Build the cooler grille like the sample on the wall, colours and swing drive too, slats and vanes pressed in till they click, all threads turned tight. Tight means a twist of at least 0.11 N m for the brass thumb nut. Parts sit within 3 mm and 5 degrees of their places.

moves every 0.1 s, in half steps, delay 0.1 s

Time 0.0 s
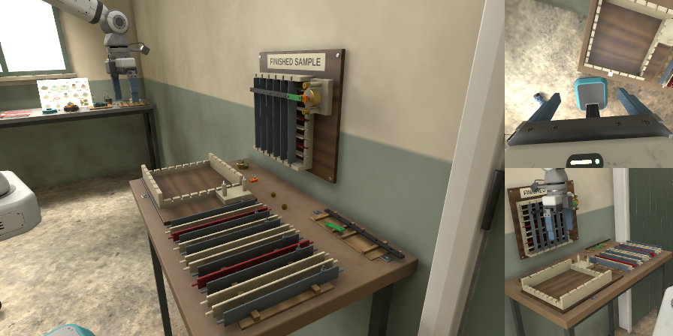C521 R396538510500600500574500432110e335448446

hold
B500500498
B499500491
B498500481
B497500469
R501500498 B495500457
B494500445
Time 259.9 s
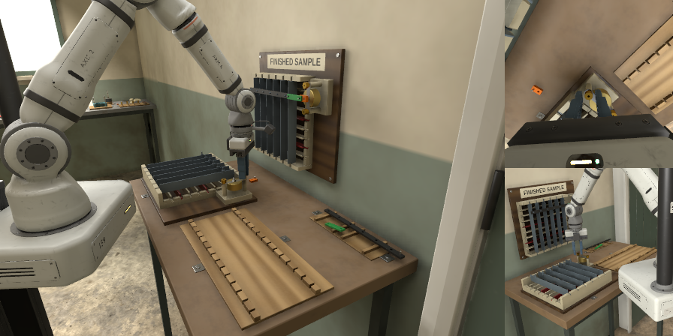C521 R493594473501600500497500400023e441467436

R500500500500390500500
R500500500500388500500
R500498500500392500500
R500498500500416500500
R500500500500442500500
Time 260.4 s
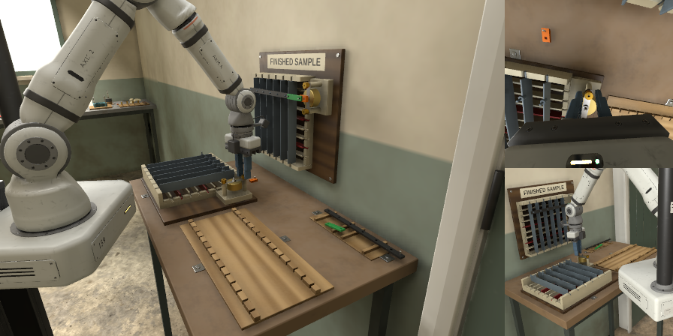C521 R493594473500600501576500434023e441467435

R500500500500470500500
hold
hold
R498500499500500500477
R498500499500506500500
R500500500500532500500
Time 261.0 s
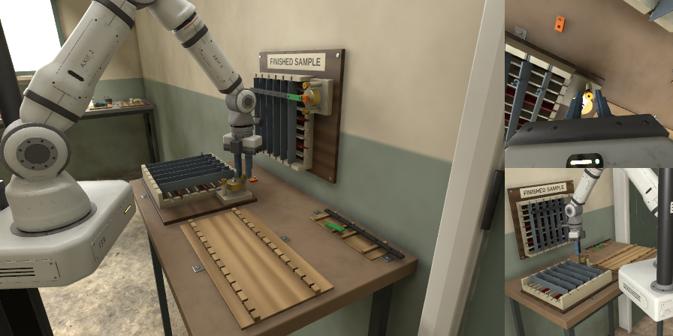C521 R493594473500600501586500450023e441467435

R500500500500562500500
R500500500500584500500
R500500500500596500500
R500500500500600500500
R500500500500596500500
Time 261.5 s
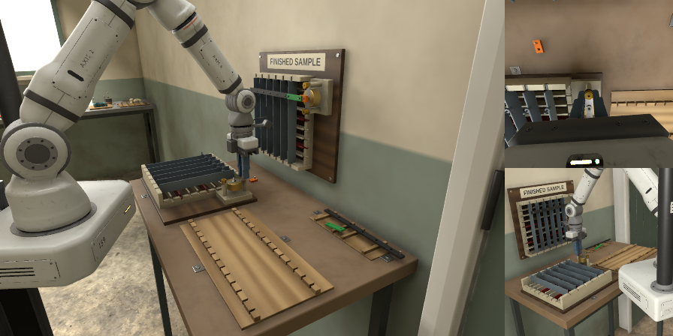C521 R493594473500600501545500411014e441467435

R500500500500574500500
R500500500500552500500
R500498500500540500500
R500498500500538500500
R500498500500538500500
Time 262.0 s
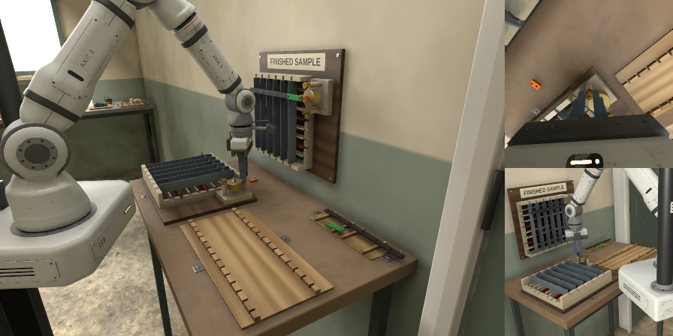C521 R493594473500600501483501401014e441467436

R500498500500536500500
R501498498500536500500
R501498498500538500500
R501498498500538500500
R498498499500536500500
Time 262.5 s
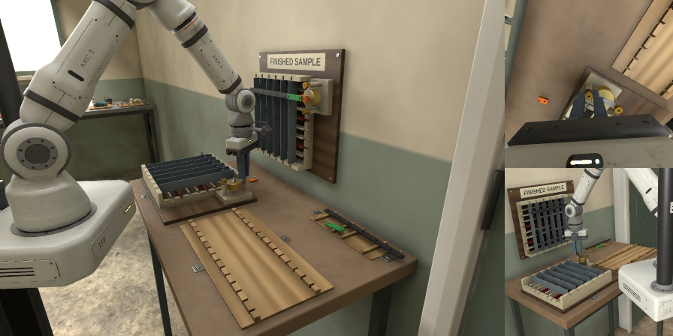C521 R493594473500600501450501413014e441467436

R498498499500536500500
R498498499500538500500
R498498499500538500500
R498498499500536500500
R498498499500536500500
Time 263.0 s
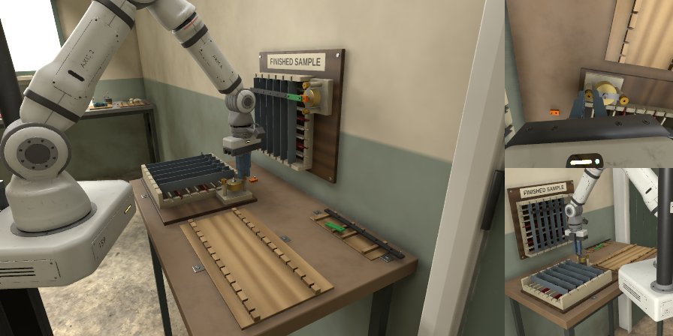C521 R493594473501600500421501438014e441467436

R498498499500536500500
R498498499499528502500
R498498499499518502500
R498498499500512500500
R500500500500496500500
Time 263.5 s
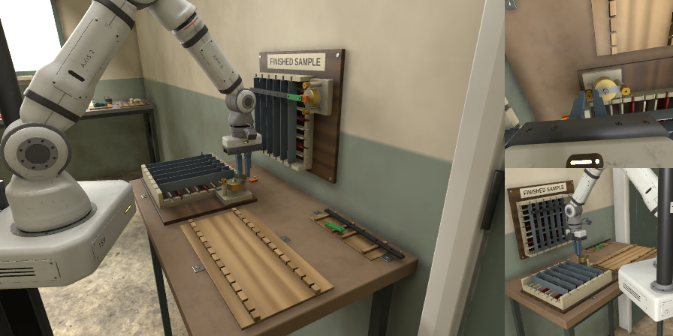C521 R493594473500600500409500458014e441467436

hold
hold
hold
hold
R500500500500506500500
R500500500500512500500
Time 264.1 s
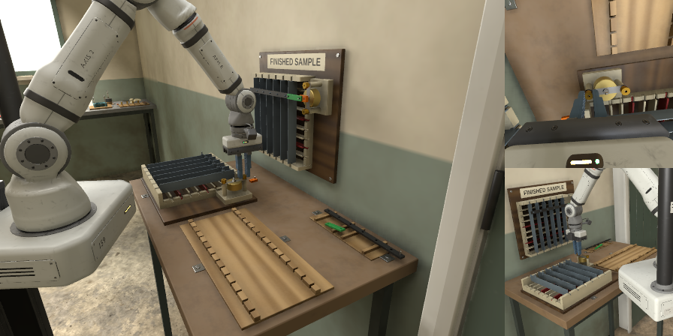C521 R493594473500600500410500457014e441467436

R500500500500516500500
R500500500500516500500
hold
hold
hold
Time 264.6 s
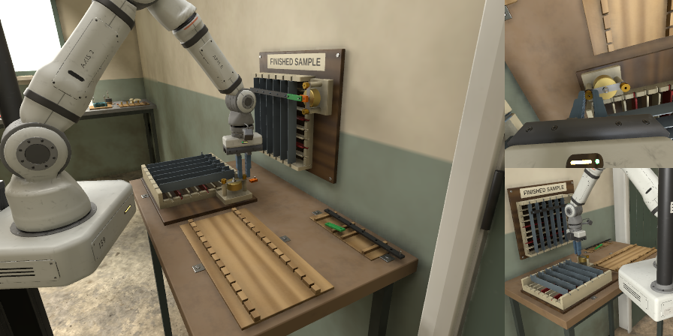C521 R493594473500600500406500467014e441467436

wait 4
R500502500500500500510
R500502500500494500509
R500502500500466500500
R500500500500434500500
R498498499500408500500
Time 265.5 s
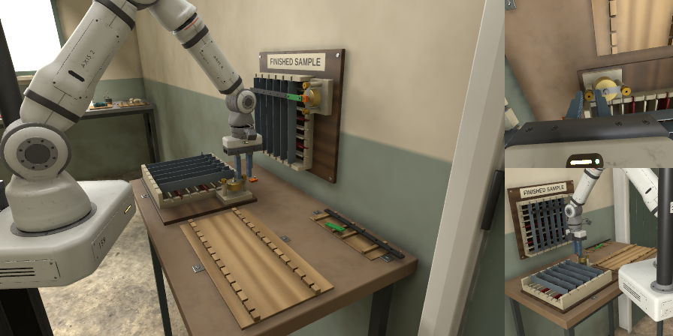C521 R493595473500600500413500451023e441467436

R498498499500394500500
R500500500500390500500
R500500500500390500500
R500500500500390500500
R500500500500388500500
